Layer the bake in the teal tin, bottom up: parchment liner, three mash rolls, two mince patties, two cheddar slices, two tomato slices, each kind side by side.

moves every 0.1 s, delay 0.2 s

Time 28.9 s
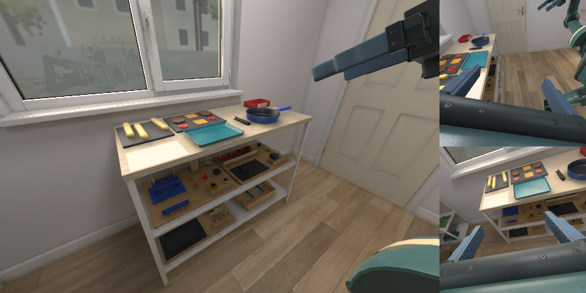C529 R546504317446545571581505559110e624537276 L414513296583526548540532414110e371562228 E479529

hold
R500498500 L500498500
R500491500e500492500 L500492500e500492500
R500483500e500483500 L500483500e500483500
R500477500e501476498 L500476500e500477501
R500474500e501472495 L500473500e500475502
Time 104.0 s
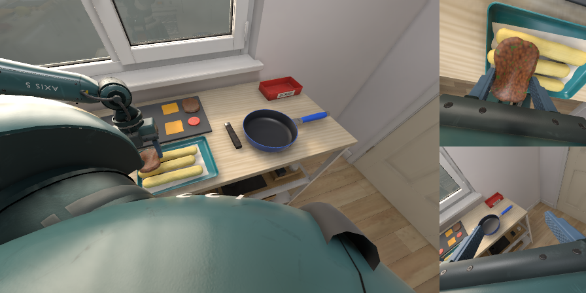C552 R601495249523545586596505472110e616527162 L443607319506598483595499530061e385515294 E531552

L500516500
L500512500
L500507500
L500503500499500500527
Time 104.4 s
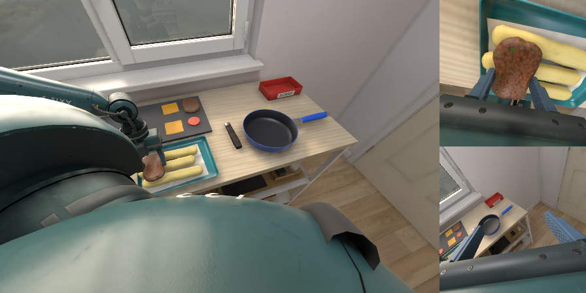C552 R601495249523545586596505472110e616527162 L444615318506598483595499531061e386519298 E531552

hold
hold
hold
hold
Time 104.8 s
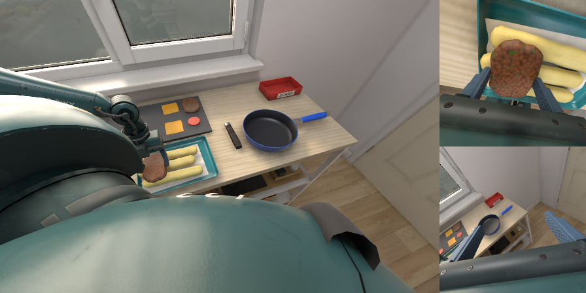C552 R601495249523545586596505472110e616527162 L444616318506598482595499531081e386520299 E531552

hold
hold
hold
L500485501
L501471506501500500514
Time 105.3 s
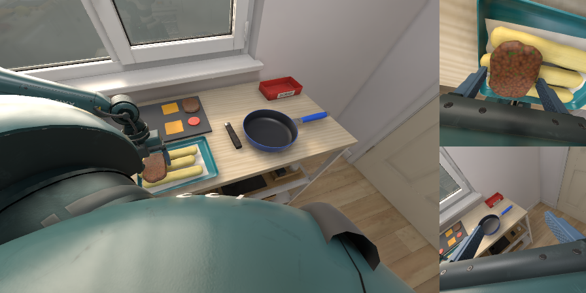C552 R601495249523545586596505472110e616527162 L444616318506598482595499531088e386520298 E531552

L504469521502500501500
L508478538503500501500
L511490551503499501500
L512500555503499501500
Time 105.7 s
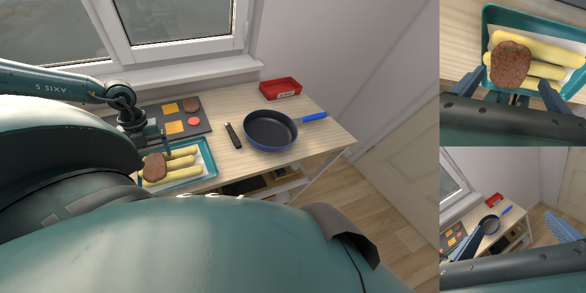C552 R601495249523545586596505472110e616527162 L445606324506599484595500531101e385517296 E531552

L512504556503499502500
L512505557504499502500
L512505556504499501500
L513505557505499501500
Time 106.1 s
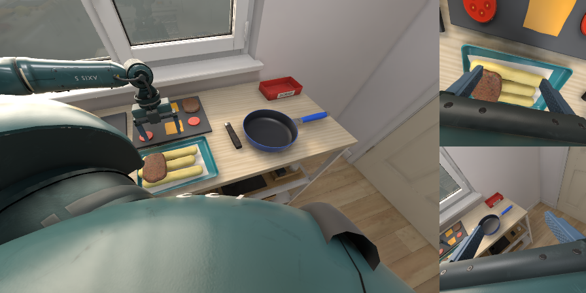C552 R601495249523545586596505472110e616527162 L450605346504599488595500533102e389532307 E531552

L513504557505499502500e530531528
L513504557505499502500e534528527
L512504558505499502500e538523527
L512506557504499502500
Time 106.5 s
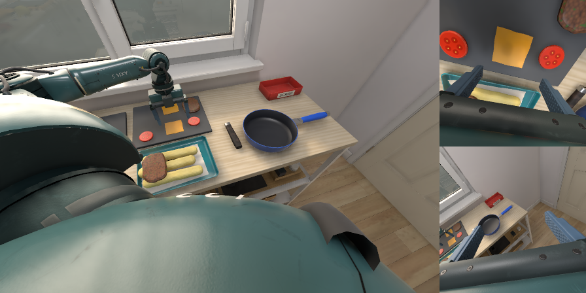C552 R601495249523545586596505472110e616527162 L455607370503600493594500534102e399547318 E531552

L512505558505499502500
L512506556505499502500
L510509551505499502500
L509513542504499502500
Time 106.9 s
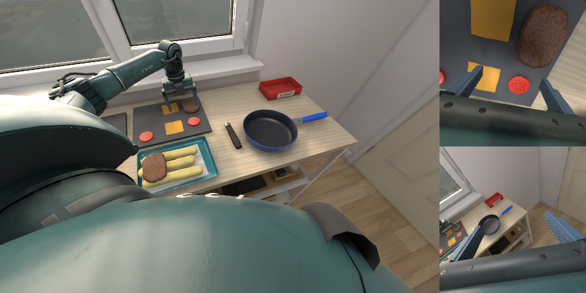C552 R601495249523545586596505472110e616528162 L460609393501600498593500536102e417556329 E531552

L505516528
L502516515
L500511506
L500504502502500500500
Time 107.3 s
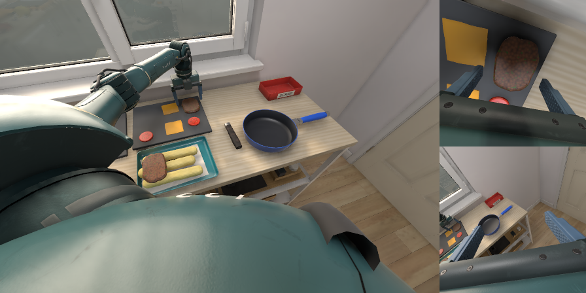C552 R601495249523545586596505472110e616528162 L463614407499600500593501537102e436557337 E531552

hold
hold
L499500500500500500495
L500502501500501500500
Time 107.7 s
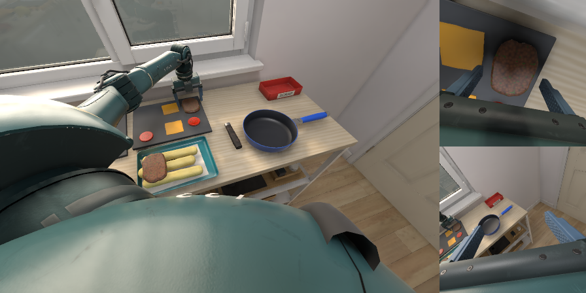C552 R601495249523545586596505472110e616528162 L464616408499600502593500536102e437557337 E531552

L502503501500502500500
L503504501500502500500
L503504500500502500500
L501505500
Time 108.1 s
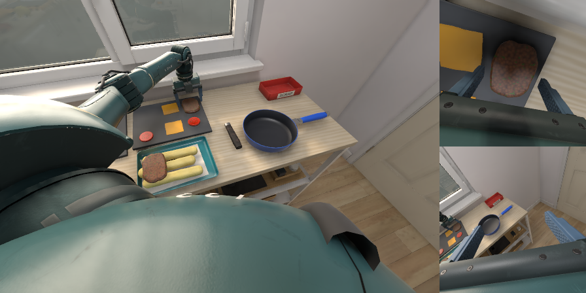C552 R601495249523545586596505472110e616528162 L464617408500600502594500535097e438557337 E531552

L500506500
L500506500
L500506500
L500506500
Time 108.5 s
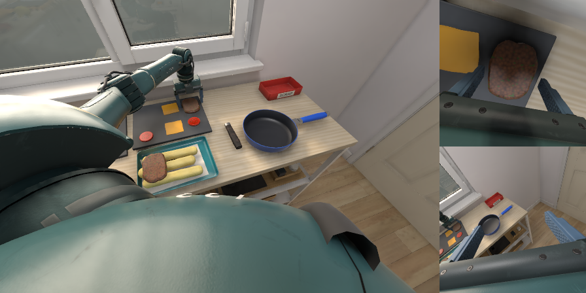C552 R601495249523545586596505472110e616528162 L464619408500600502594500534097e439558337 E531552

L500506500
L500506500
L500506500
L500506500
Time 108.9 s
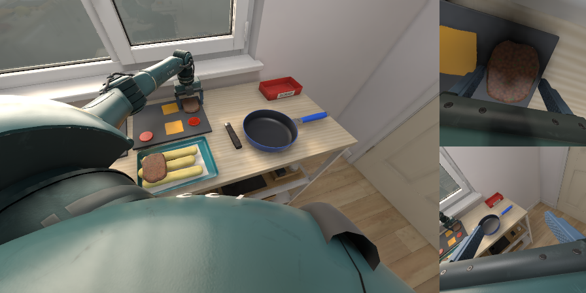C552 R601495249523545586596505472110e616528162 L464622408500600502594500534097e439559337 E531552

L500500500
hold
hold
hold
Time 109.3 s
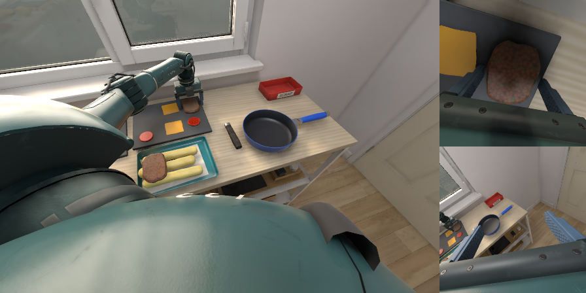C552 R601495249523545586596505472110e616528162 L464622408499600502594500534097e440559337 E531552

hold
hold
L501501500
L501502500500500500463
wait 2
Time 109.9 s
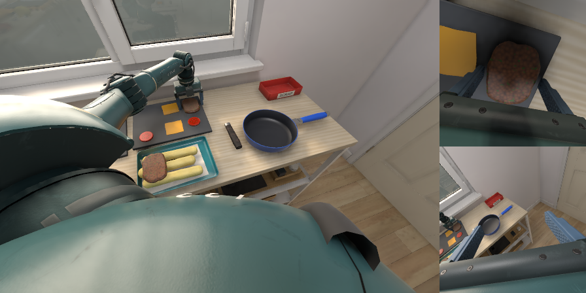C552 R601495249523545586596505472110e616528162 L464622408499600502594500534097e440559337 E531552

hold
hold
hold
hold
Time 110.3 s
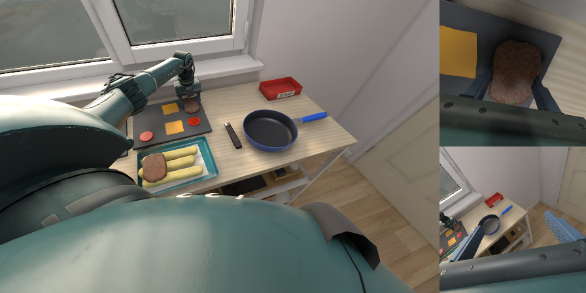C552 R601495249523545586596505472110e616528162 L464622408499600502594501534065e440559337 E531552

hold
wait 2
L501493498
L501484495
L499471492
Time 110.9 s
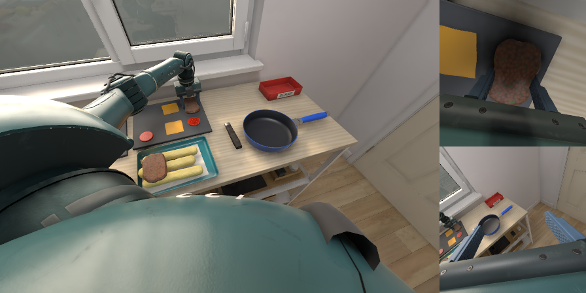C552 R601495249523545586596505472110e616528162 L464622408499600502594500534061e440559337 E531552

L499463487
L500462478
L501469466499501500500
L501480455
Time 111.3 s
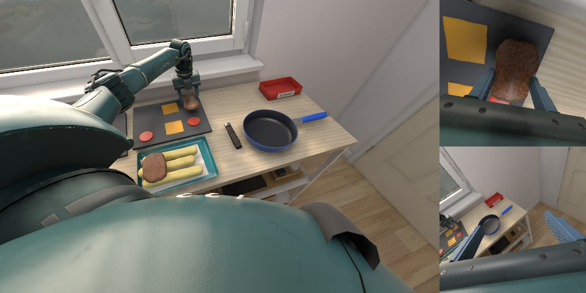C552 R601495249523545586596505472110e616528162 L464610404499600502594500534061e433557336 E531552

L501491448498500499500
L501498444497500499500
L502500444497501499500
L502501444
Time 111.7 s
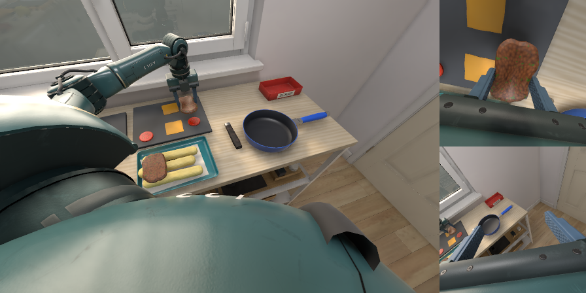C552 R601495249523545586596505472110e616528162 L465603385500600502594500533061e417555330 E531552

L502500444498500499500
L501500444497500499500
L502500445497501499500
L502500444497501499500
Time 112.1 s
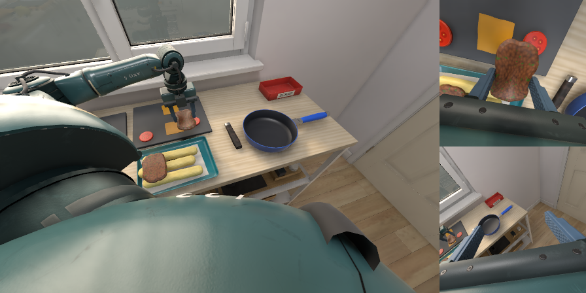C552 R601495249523545586596505472110e616528162 L466603362500600500595500532061e404551322 E531552

L502500444
L502503446498500499500
L502507452498500499500
L501515466498500499500
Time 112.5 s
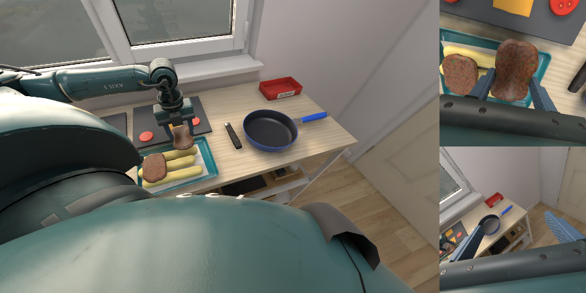C552 R601495249523545586596505472110e616528162 L466603339501600498595500531061e396544315 E531552

L501522480
L501524491
L501522497
L500517500
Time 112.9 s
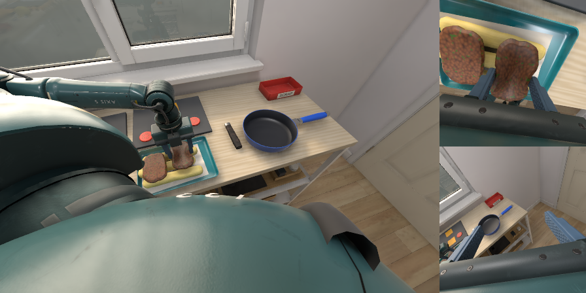C552 R601495249523545586596505472110e616528162 L467610327502600496595499531061e394542313 E531552

L500513500
L500507500
L500503500499500500527
hold
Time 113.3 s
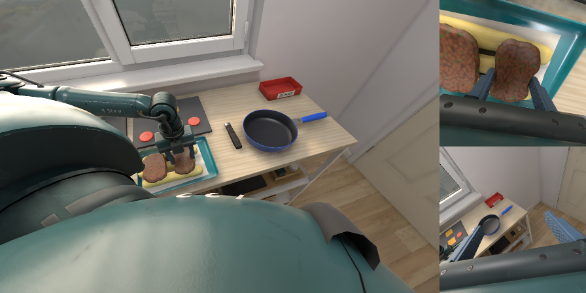C552 R601495249523545586596505472110e616528162 L467617327502600496595499531061e394545313 E531552

L500500500500500500500
hold
hold
hold
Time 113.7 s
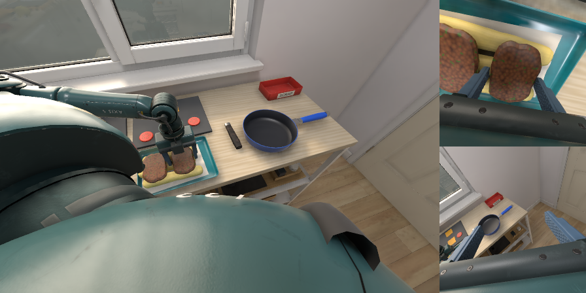C552 R601495249523545586596505472110e616528162 L467617326502600495595500531085e394545313 E531552

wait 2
L500485501
L499470503
L498458509
L498454516
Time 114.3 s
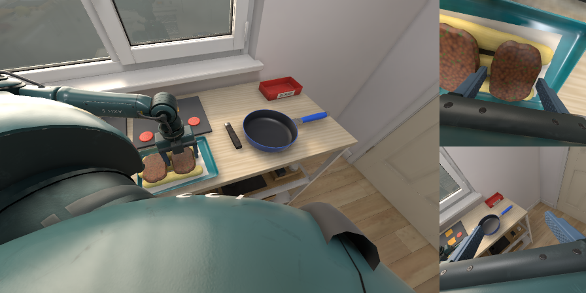C552 R601495249523545586596505472110e616528162 L467615327502600495595500531088e394544313 E531552

L498459522
L498467524
L498477521
L499484516
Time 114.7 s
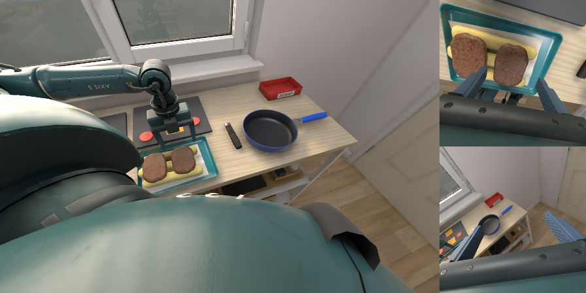C552 R601495249523545586596505472110e616528162 L466597332502600496595499531088e393540313 E531552

L499493508
L500498503
hold
L500500500
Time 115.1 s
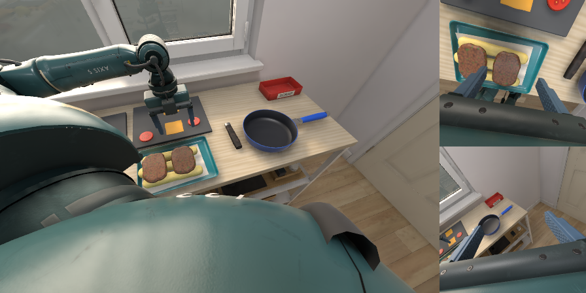C552 R601495249523545586596505472110e616528162 L466590339503600495595499531088e395541314 E531552

hold
B497504507
B492511518
B486519531
B481525541
